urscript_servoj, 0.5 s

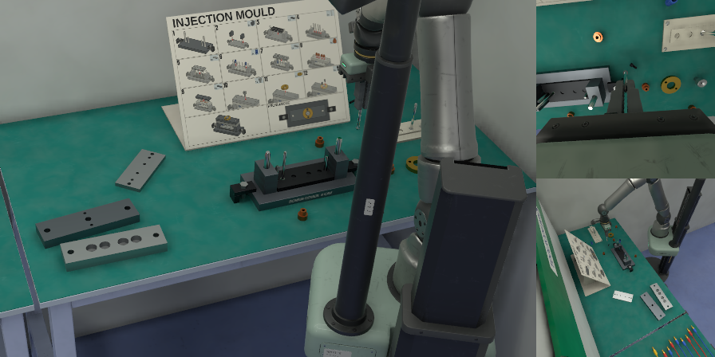R joints -24 21 -6 106 2 52 -12, 498 154 148, 1 -1 -100, 48 -88 1, 4. Torso joints 469. Base. Camera -1151 245 1173, 79 5 -61, 11 -99 7
servoj([-0.4196, 0.3737, -0.1130, 1.8509, 0.0416, 0.9151, -0.2119])
rq_move(245)
set_torso([0.469])
set_base([0.000, 0.000, 0.0000])

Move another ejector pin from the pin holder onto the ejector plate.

servoj([-0.6133, 0.2424, -0.0476, 1.9755, 0.0054, 0.9240, 0.0579])
rq_move(254)
